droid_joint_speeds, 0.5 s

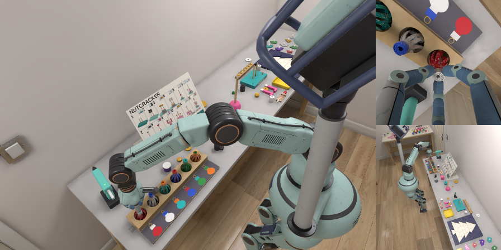R joints -49 54 56 -6 65 -46, 419 502 106, 0 0 -100, -14 99 0, 17, tips 0 -16 146, 14 8 146, -15 9 146. Torso joints 282. Base. Camera -56 686 970, 49 -53 -70, -77 -63 -6

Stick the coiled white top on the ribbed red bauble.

[0.00, 0.02, 0.00, 0.00, -0.02, 0.00, 0.99, 0.000, 0.000, 0.000, 0.000, 0.000, 0.000, 0.000, 0.000, 0.000, 0.000, 0.000, 0.000, 0.000]
